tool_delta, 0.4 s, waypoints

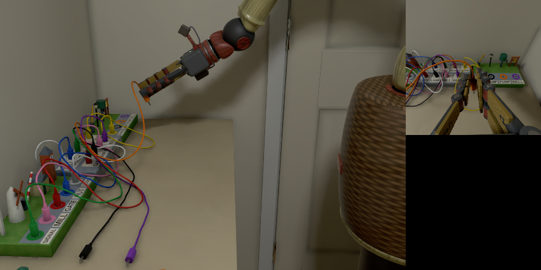R -150 275 1044, -86 51 1, 1 0 100, 13. Base. Camera 433, 0 36 93, 100 1 0

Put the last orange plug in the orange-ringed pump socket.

R520604557489542504488 B500500500
